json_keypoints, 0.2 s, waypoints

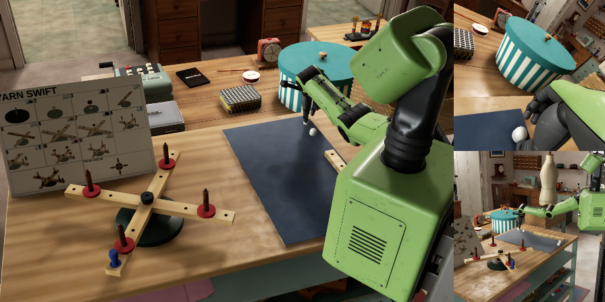R 548 -650 43, 0 0 -100, 24 -97 0, 33, tips 15 23 124, 24 71 125, 6 72 125, -10 41 66. Base. Camera -97 629 947, 49 -63 -60, -78 -62 1
{"arm": {"points": [548.6, -650.4, 163.4, 541.8, -624.1, 43.5, 554.6, -676.1, 43.4], "thumb": [15.2, 22.7, 124.4], "index": [23.7, 70.8, 125.3], "middle": [6.3, 71.7, 125.2], "ring": [-9.7, 40.7, 66.2]}, "base": [0.0, 0.0, 0.000]}

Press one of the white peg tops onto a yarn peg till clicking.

{"arm": {"points": [548.7, -649.3, 150.2, 543.4, -628.4, 30.1, 554.7, -671.1, 30.3], "thumb": [15.2, 27.7, 124.4], "index": [23.7, 65.8, 125.3], "middle": [6.3, 66.7, 125.2], "ring": [-9.7, 40.8, 66.2]}, "base": [0.1, 0.0, 0.000]}
